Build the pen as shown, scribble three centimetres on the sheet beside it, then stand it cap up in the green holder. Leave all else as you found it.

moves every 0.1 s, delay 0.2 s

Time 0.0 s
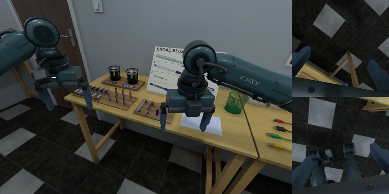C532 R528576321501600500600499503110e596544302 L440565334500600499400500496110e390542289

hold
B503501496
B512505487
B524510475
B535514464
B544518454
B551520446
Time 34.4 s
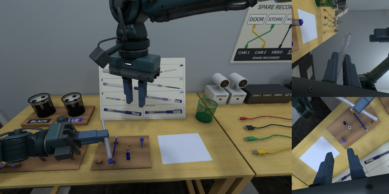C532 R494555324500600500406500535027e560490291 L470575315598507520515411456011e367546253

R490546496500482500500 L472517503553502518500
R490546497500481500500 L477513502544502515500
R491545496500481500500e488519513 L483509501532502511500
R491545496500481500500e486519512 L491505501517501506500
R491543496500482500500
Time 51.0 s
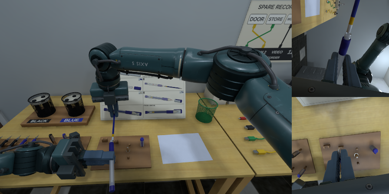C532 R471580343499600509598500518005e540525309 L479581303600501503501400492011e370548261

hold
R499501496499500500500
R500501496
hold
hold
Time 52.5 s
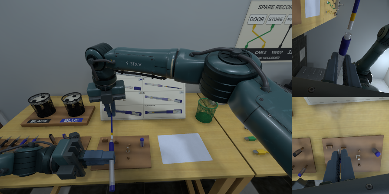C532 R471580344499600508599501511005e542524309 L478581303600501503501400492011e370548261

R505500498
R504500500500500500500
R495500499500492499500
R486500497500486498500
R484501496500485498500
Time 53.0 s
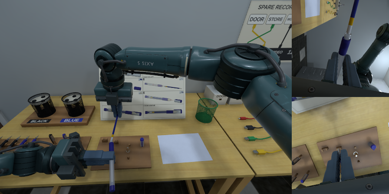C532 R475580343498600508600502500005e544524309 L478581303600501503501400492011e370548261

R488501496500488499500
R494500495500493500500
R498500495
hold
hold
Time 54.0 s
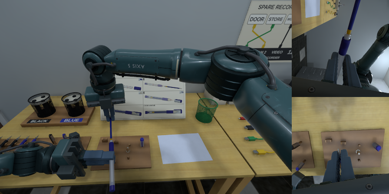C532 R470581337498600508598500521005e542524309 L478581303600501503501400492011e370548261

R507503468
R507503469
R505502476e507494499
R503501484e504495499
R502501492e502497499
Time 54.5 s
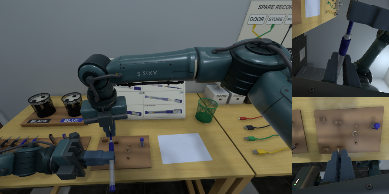C532 R473582321498600508598500521005e549521309 L478581303600501503501400492011e370548261

hold
hold
hold
R500500500500500500517
hold
hold
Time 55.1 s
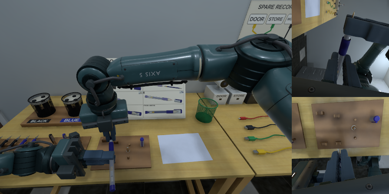C532 R474582319498600508598500521005e549520308 L478581303600501503501400492011e370548261

hold
hold
hold
R500494500499500500500
R500483499497500499500
R502478500496499499500 L495499501504500501500
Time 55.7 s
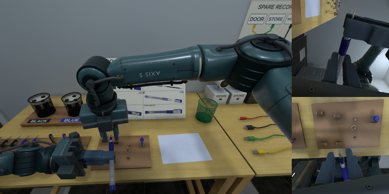C532 R474582319498600508598500521022e549520308 L478581303600501503501400492011e370548261

R506483503496498499500 L486499501512500503500
R513491509497496499500 L477499503522500505500
R520497514498492499500 L470500506531500507500
R524505518499490500500 L470501509536499509500
R523514519499489500500 L477503511537498509500
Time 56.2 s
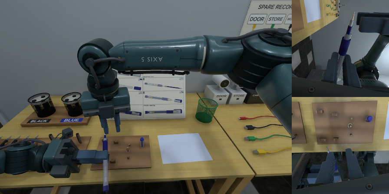C532 R478574321500600501597500526022e553519308 L471581304600506505507406468011e367546252

R516524515500490500500 L483505513537498509500e497498489
R505534508500492500500 L484506515538498510500e498497491
R498540502500493500500 L484505515538497510500
R494543501500494499500 L485504514537497509500
R494538500501495500500 L487503513533498508500
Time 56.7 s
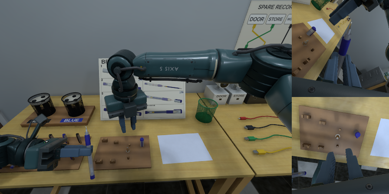C532 R486587328500600500590500543022e559528311 L459583311597517517523453415011e365546245

R495529500501496500500 L490502510525498507500
R497518500500497500500 L494501506516498504500
R499507500 L497500502
L499501501
R500500500 L500500500500500500500
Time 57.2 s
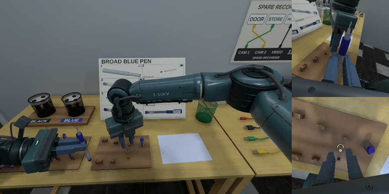C532 R484602328500600500587500550022e556535312 L454584316594518529529500404011e365547241

hold
R500504500 L500500500
R501512500
R501517500
R500518500
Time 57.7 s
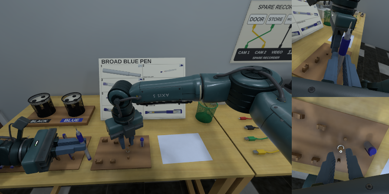C532 R484604328500600500587500550022e556536312 L453584316594518529530500404011e365547242

R499514500
R500507500
hold
hold
R500500500500500500478
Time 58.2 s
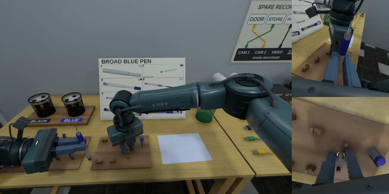C532 R484611328500600500587500550022e555539313 L454585316594518529529500404011e365547242

hold
hold
hold
hold
hold
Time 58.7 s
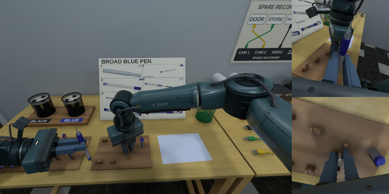C532 R484611328500600500587500550013e555539313 L454585316594518529529500404011e365547242

R500490500
R500478500500499500500
R500461499500495500500e502478498
R499446498500490500500e501470496 L501500500
R499437497500487500500 L508500501
R499434497500486500500 L517500502
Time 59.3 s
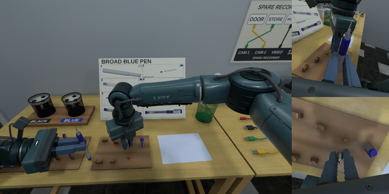C532 R484598328500600500584500554013e556531311 L454585316594518529529500404011e365547242

R498436495500485500500 L528499503500501500500
R496444491500485499500 L537499504
R492465483500485499500 L541500505
R489487478500487500500 L539500505e510503533
R492501483500492500500 L531500503
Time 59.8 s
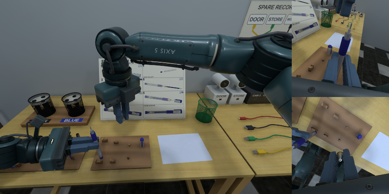C532 R482565324500600501566500575013e554517308 L468585318594518528528500404011e368549254

R496505492 L521500502
R499505497 L511500501
hold
hold
hold
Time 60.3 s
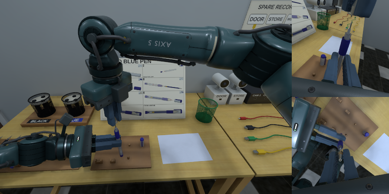C532 R479565318500600500558500582013e553517308 L480585319594518528529500404011e371550263

R500503501
R500506502499499500500
R500509501
R500510500
R500510500e501500500
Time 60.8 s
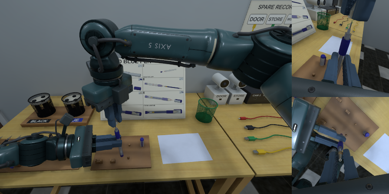C532 R479567319500600499557501582013e553519308 L480585319594518528529500404011e371550263

R501509500
R500507500
R500506500500504500500
R500504500500524500500
R500501500500545499500
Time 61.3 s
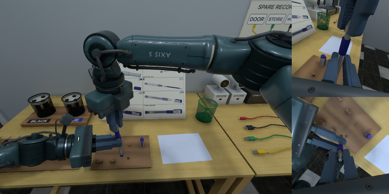C532 R479571319500600499558501582013e554520309 L480585319594518528529500404011e371550263

R500501500500554499500
R500501500500556500500 L500499500501500500500
R500501500500556500500e500488495
R500501500500557500500
R500501500500557500500
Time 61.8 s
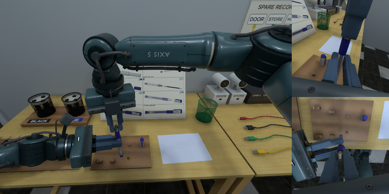C532 R479572319500600500600500508013e553515307 L480585319594518528529500404011e371550263

R500501500499556500500
R500501500499556500500e498487494
R500501500500556500500
R500501500500556500500
R500502500500556500500e495485491
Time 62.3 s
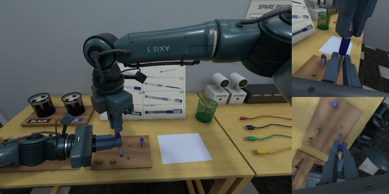C532 R479572319500600499554499416013e552508304 L480585319594518528529500404011e371550263

R499501500500557500500
R499501500500556500500
R500501500500556500500
R500501500500556500500
R500501500499556500500e491484487
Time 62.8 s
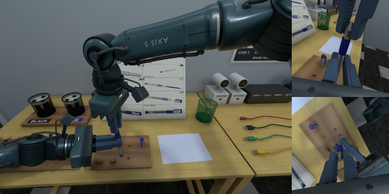C532 R479572319500600500453500412013e550500299 L480585319594518528529500404011e371550263

R499502500499556500500
R499502500500556500500
R499501500500556500500
R500501500500556499500
R500502500500556499500
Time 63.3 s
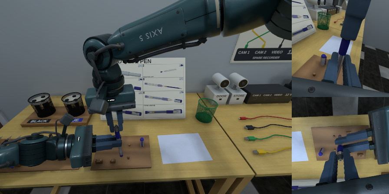C532 R479572319500600500400500499013e545492292 L480585319594518528529500404011e371550263

R499502500500556500500
R500502500500552500510e491493490
R500501500500533500508
hold
R499500499
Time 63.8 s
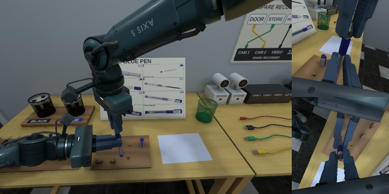C532 R479572319500600500445500584019e540487285 L480584319594518528528500404011e371550263

R500500499500495500500
R500499500500475500500
R500498500500453500500
R500498500500443500500
R500499500500441500500
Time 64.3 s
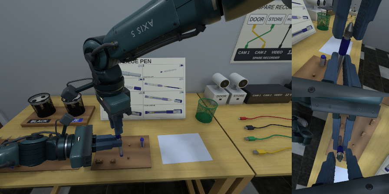C532 R479572319500600500428500570021e542490289 L480584319594518528529500404011e371550263

R500499500500441500500
R500500500501441500500
R500500500501441501500
R500500500500441500500e507514511
R500500501500441500500
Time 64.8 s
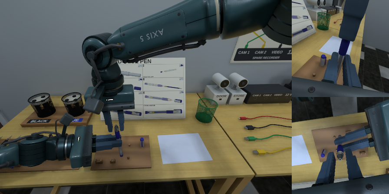C532 R479572319500600500406500465021e549499298 L480585319594518528529500404011e371550263

R499500500500441500500
R500500500500441500500
R500500500500441500500e504513508
R500500500500441500500
R500500500500441500500
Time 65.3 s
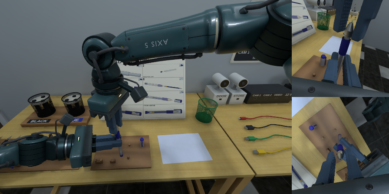C532 R479572319500600500490500400021e552507303 L480584319594518528529500404011e371550263

R500500500500441500500
R500500500500441501500e503511505
R500500500500441501500
R500500500501441500500
R500500500501441500500
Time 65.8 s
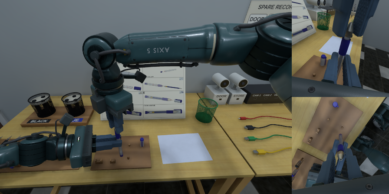C532 R479572319500600499586500448021e553514307 L480584319594518528529500404011e371550263

R500500500500441500500
R500500500500441500500e500508503
R500501500500445500479
R500500500501465500500
hold
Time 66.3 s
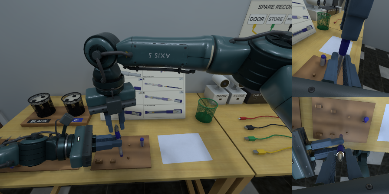C532 R479572319500600499584500554021e553520309 L480584319594518528529500404011e371550263

R500500500500498500500
hold
R500500500
hold
hold
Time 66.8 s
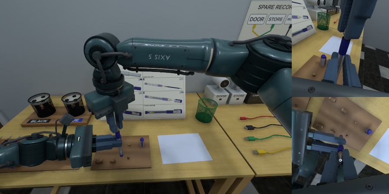C532 R479572319500600500571500570011e553521309 L480585319594518528529500404011e371550263

R500500500500525500500
R500500500500550500500
R500500500499559500500
R500500500499559500500e499487495
R500500500500559500500
R500500499500559500500
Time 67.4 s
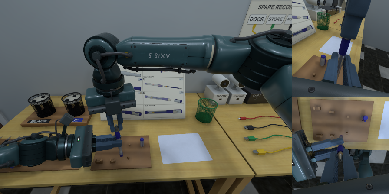C532 R479572319500600500600500507011e553516307 L480585319594518528529500404011e371550263

R500500499499559500500
R499500500499559500500
R499500500500559500500e497485493
R500500500500559500500
R500500500500559500500
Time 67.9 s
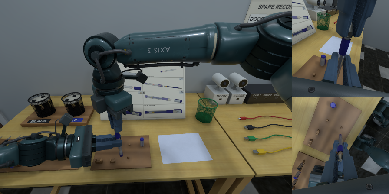C532 R479572319500600500549500413011e552509304 L480584319594518528529500404011e371550262

R500501500500559500500e495485491
R499500500500559500500
R499500500500560500500
R499500500499560500500
R500500500499559500500e492483488
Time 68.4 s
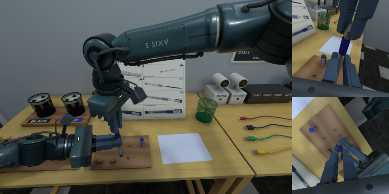C532 R479572319500600500443500418011e550502300 L480584319594518528529500404011e371550262

R500500500500559500500
R500500500501559500500
R500501500500559500500
R500501501500559500500
R500500501500559500500
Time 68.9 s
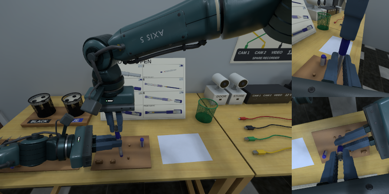C532 R479572319500600500401500516011e546493293 L480585319594518528529500404011e371550263

R500500500500555500510e485487482
R500501500500534499500
R500500500500512499500
hold
R500500500500495500500
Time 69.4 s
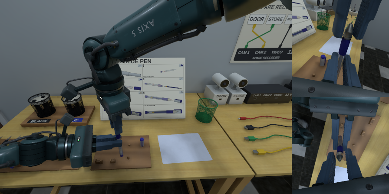C532 R479572319500600500448500586021e540488286 L480584319594518528529501404011e371550263

R500500500500474500500
R500500500500453500500
R500500500500443500500
R500500500500441500500
R500500500500441500500
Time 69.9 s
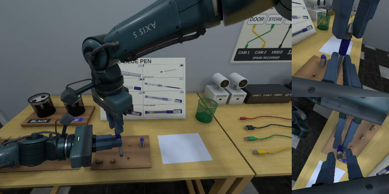C532 R479572319500600500415500552021e544492291 L480584319594518528529500404011e371550263

R500500500500441500500e509514513
R500500500500440500500
R500500500500440500500
R500500500500441501500
R500500500500442501500e506513509
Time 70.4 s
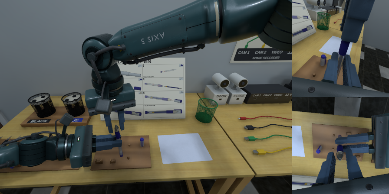C532 R479572319501600500416500445021e550501299 L480585319594518528529500404011e371550263

R500500500500441500500
R500500500500441500500
R501500500500441500500
R501500500501441500500
R500500500501441500500e502511505
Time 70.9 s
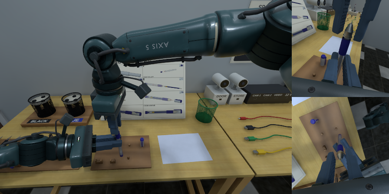C532 R479572319500600499513499401021e552509304 L480585319594518528529500404011e371550263

R500500500500441500500
R500500500500441500500
R500500500500441500500
R500500500500441500500e500510504
R500501500500441500500
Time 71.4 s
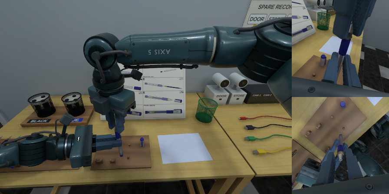C532 R479572319500600500595500469021e553516308 L480584319594518528529500404011e371550263

R500500500501441500500
R500500500501445500479
R500500500500465500500
hold
hold
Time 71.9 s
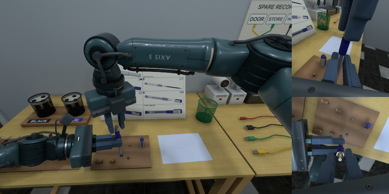C532 R479572319500600500574500567014e554522309 L480584319594518528529500404011e371550263

R500500500500504500500
R500500500500525500500e499492498
R500500500500547500500
R500500500500557500500
R500501500499559500500
